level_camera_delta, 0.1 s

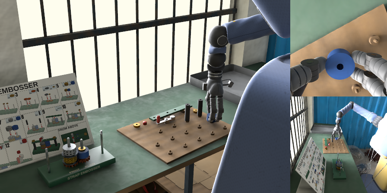R 296 713 1436, 0 100 0, 12 -1 -99, 37, tips 0 -30 176, 15 30 178, -15 30 178. Camera 1581, 0 40 92, 100 0 0

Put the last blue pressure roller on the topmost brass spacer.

R496473497500500500485t500511497i500490497m500492498
